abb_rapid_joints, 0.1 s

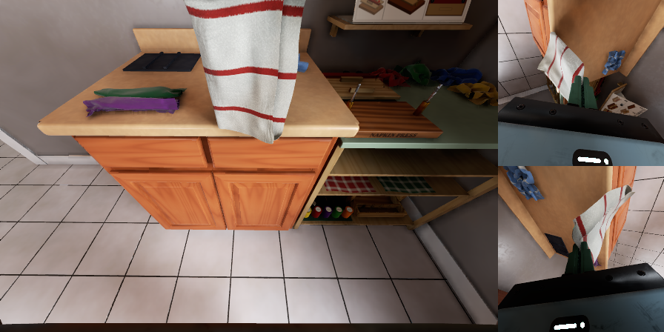R joints 156 21 -71 86 91 -93 -26, 557 -42 1160, 55 26 -79, -82 -1 -58, 2. L joints 153 26 -68 90 91 -95 -32, 559 78 1155, 55 -27 -79, 81 -8 58, 2. Torso joints 259. Base. Head 0 49. Camera 236 0 1157, 66 0 -75, 0 -100 0
T_ROB_R: MoveAbsJ [155.7,21.4,-70.7,86.5,90.6,-93.2,-26.1], vmax, fine, tool0;
T_ROB_R: g_MoveTo 2.2;
T_ROB_L: MoveAbsJ [153.2,26.4,-68.2,89.6,90.6,-94.5,-32.4], vmax, fine, tool0;
T_ROB_L: g_MoveTo 2.2;
Set_torso [259.0];
Set_base [0.0,0.0,0.0];
Set_head [0.0,48.6];

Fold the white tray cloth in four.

T_ROB_R: MoveAbsJ [154.5,21.8,-70.5,88.0,92.0,-93.9,-24.6], vmax, fine, tool0;
T_ROB_R: g_MoveTo 1.1;
T_ROB_L: MoveAbsJ [152.1,26.7,-68.1,90.9,91.8,-95.4,-30.5], vmax, fine, tool0;
T_ROB_L: g_MoveTo 0.5;
Set_head [0.2,48.6];
